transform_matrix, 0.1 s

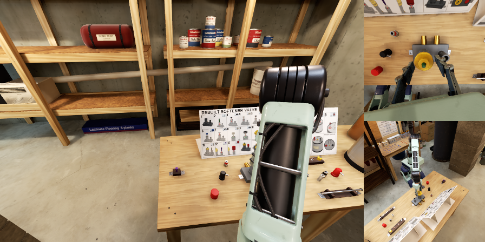R 467 -297 132, 0 0 -100, 27 -96 0, 67. Base. Camera 8 128 697, 83 -7 -56, -8 -100 0
matrix: 0.963 0.269 -0.001 0.467 0.269 -0.963 -0.004 -0.297 -0.002 0.003 -1.000 0.132; gripper: 0.067
base: 0.000 0.000 0.000

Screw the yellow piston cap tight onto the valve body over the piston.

matrix: 0.743 0.669 0.001 0.467 0.669 -0.743 -0.004 -0.298 -0.002 0.003 -1.000 0.132
